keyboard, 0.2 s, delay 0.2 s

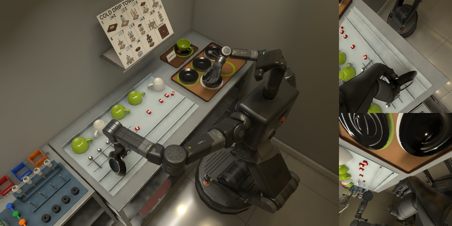R 229 1124 1074, -67 -18 -72, 5 96 -28, 31, tips 15 24 124, 21 70 125, 4 70 125, -12 71 121, -28 73 109. L -262 1128 523, -45 79 -42, -57 -61 -55, 1, tips 16 -41 121, 23 -57 123, 5 -57 123, -10 -43 56, -22 -42 51. Base. Camera 1284, 0 81 58, 100 0 0

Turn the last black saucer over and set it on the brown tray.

R> a19 r10 s28 k7 e3 j3 L> d27 r17 w32 i2 q1 l2 x1 thumb 0 -2 -1 index 0 2 0 middle -1 1 0
